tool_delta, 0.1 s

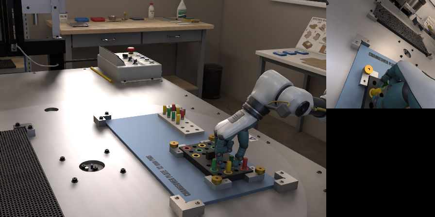R 186 474 947, 0 100 0, -98 0 -20, 10, tips 15 29 125, 16 65 126, 7 44 68, -10 42 60, -21 39 55. Base. Camera 533, 1 33 94, 100 -4 0

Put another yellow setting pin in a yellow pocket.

R500500500500500500499t500500500i500500500m500500505r500498505l500500502 B500500500
